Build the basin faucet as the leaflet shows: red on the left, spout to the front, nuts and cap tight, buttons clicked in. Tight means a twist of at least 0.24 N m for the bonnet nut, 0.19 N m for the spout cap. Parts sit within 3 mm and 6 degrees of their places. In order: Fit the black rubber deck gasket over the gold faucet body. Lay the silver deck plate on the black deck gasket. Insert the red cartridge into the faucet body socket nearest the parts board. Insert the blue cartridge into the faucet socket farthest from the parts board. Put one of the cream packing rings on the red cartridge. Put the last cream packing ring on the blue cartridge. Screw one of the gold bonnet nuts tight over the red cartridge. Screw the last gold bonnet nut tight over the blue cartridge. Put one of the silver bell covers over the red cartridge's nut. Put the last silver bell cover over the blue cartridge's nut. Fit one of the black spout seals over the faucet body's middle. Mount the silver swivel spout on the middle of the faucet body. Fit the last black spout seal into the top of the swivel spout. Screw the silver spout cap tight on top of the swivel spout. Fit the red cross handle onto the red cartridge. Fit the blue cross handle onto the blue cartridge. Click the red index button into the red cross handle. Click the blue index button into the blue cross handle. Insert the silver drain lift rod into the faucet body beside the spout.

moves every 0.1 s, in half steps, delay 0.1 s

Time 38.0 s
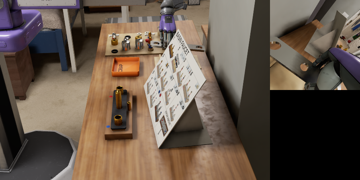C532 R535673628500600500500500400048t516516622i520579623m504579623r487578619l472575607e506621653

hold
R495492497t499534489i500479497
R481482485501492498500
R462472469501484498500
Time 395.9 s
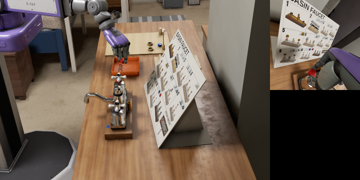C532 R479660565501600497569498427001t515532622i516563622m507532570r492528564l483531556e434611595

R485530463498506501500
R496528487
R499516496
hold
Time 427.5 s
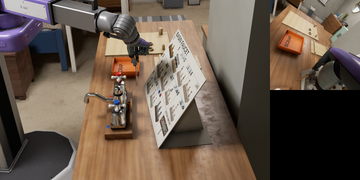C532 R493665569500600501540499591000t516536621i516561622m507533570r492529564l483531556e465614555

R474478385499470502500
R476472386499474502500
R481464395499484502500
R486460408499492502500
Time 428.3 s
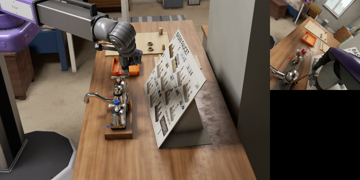C532 R486656531499600501516500599000t516536621i516561622m507533570r492529564l483531556e467607520

hold
hold
hold
R501498502
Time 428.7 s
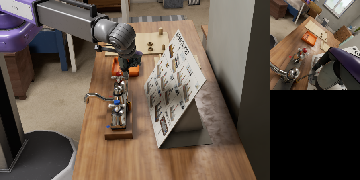C532 R486657530499600500516500599000t516536621i516561622m507533570r492529564l483531556e467607519

R501498504
R499498504
hold
R499498502
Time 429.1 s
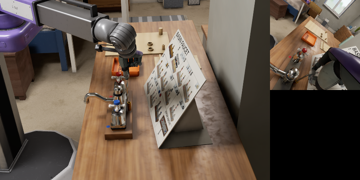C532 R486657530499600500516500599000t516536621i516561622m507533570r492529564l483531556e468607520

hold
hold
R498500501503500497500
R500500500505500495500
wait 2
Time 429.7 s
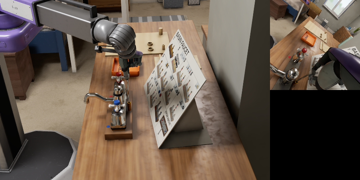C532 R486657530500600502516498599000t516536621i516561622m507533570r492529564l483531556e467608519

hold
R498502501
R498506501
R498510501
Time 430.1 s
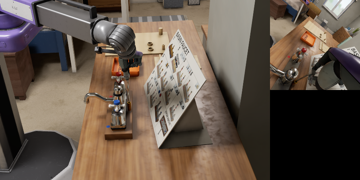C532 R486657530501600502516498599000t516536621i516561622m507533570r492529564l483531556e467608519

R498508501
R499508502
R499506502
hold
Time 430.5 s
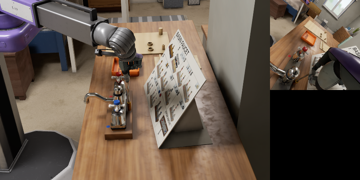C532 R486660530501600502517498599000t516536621i516561622m507533570r492529564l483531556e467610519

R498500501
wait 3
R498514501
R498532501
R498540501
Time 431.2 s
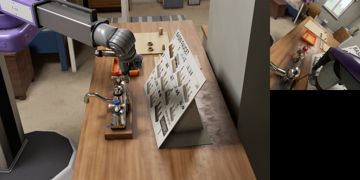C532 R486661530501600502516498599000t516536621i516561622m507533570r492529564l483531556e467611519

R498534501
R498518501
R499506502
hold
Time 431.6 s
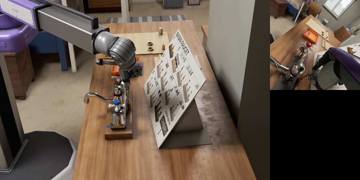C532 R486668530501600502516498599000t516536621i516561622m507533570r492529564l483531556e467617519

hold
hold
R498500501500502500500t501508498i501493499r500500499
Rt500499500i500499500r500501500l501500500
Ri500501500r499500500l499500500
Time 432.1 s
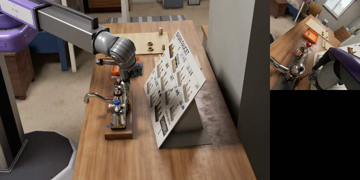C532 R486668530501600502517498599000t516536622i516561622m507533570r492529564l483531556e467618519

R500496500500498500500r500500499l499500500
R500474500t500500499i500501500r500500499l501500500
R498448501t500499500i499501500l501500500
R497428503t500495500i499505501m500500501r500500501l501500501
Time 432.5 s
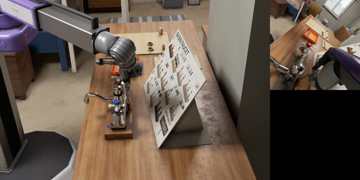C532 R487667530501600502516498599000t515534622i516563622m507533570r492529564l482531556e467616519

R498422501t500491500i499508500m500502505r500501505l500499505
R498434501t500489500i500510500m500501510r500501506l500500510
R498450501t500489500i500510500m500500509l500500506
R498474501t500489500i500511500m499502509r500500506l500501504
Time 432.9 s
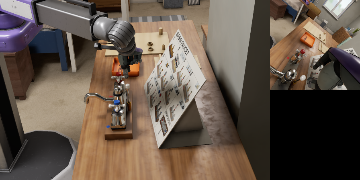C532 R486653530501600502516498599012t515525622i515570623m507534576r492529569l482530561e467604519

Rt500489500i500511499m499502507r499500505l501500504
Rt500491500m500501503l501500505
Rm500501503r500501503l500502506
R499498502i500502500r500501502
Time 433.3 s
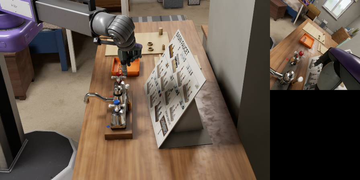C532 R486649530501600502516498599032t515512622i515583623m506535585r491530575l483530567e467601519

Rr500501501
hold
hold
hold
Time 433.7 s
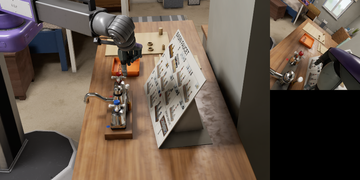C532 R486649530501600502516498599036t515510622i515585623m506536587r491531578l482532570e467601519

hold
hold
hold
hold
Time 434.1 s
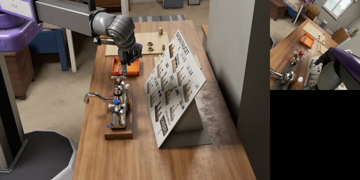C532 R486649530501600502516498599036t515510622i515585623m506536587r491531578l482532570e467601519

hold
hold
hold
hold
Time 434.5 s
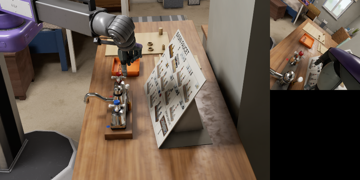C532 R486649530501600502516498599036t515510622i515585623m506536587r491531578l482532570e467601519

done
